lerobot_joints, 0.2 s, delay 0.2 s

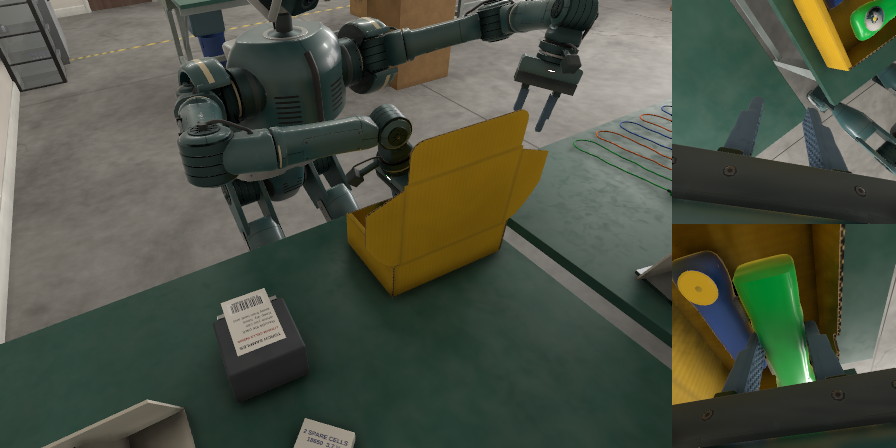R joints 99 20 -94 96 -79 74 -8, 442 21 878, 2 25 -97, -99 12 1, 39. L joints 112 55 -93 83 115 -100 -21, 486 293 1002, -2 -26 -96, -80 -57 17, 40. Torso joints 265. Base. Camera 969 -480 1441, -65 41 -64, 56 83 -5
{"right_j1.pos": 99.0, "right_j2.pos": 20.1, "right_j3.pos": -94.0, "right_j4.pos": 96.0, "right_j5.pos": -78.9, "right_j6.pos": 73.9, "right_j7.pos": -8.1, "right_grip.pos": 36, "left_j1.pos": 112.1, "left_j2.pos": 54.8, "left_j3.pos": -92.6, "left_j4.pos": 82.7, "left_j5.pos": 115.0, "left_j6.pos": -100.0, "left_j7.pos": -21.0, "left_grip.pos": 37, "t1.pos": 264.9, "forward.pos": 0.0, "left.pos": 0.0, "turn_left.pos": 0.0}

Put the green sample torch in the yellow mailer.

{"right_j1.pos": 94.5, "right_j2.pos": 20.3, "right_j3.pos": -97.0, "right_j4.pos": 96.7, "right_j5.pos": -83.8, "right_j6.pos": 69.4, "right_j7.pos": -7.8, "right_grip.pos": 46, "left_j1.pos": 112.1, "left_j2.pos": 54.8, "left_j3.pos": -92.6, "left_j4.pos": 82.7, "left_j5.pos": 115.1, "left_j6.pos": -100.0, "left_j7.pos": -21.0, "left_grip.pos": 37, "t1.pos": 265.0, "forward.pos": 0.0, "left.pos": -0.1, "turn_left.pos": 0.0}
